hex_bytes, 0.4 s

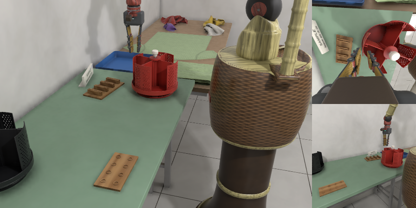R -100 483 1532, 1 100 0, 98 -1 -19, 23. Base. Camera 699, 0 46 89, 100 -1 0

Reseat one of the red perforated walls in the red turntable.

80F7DF89A8077F3905D41800800800
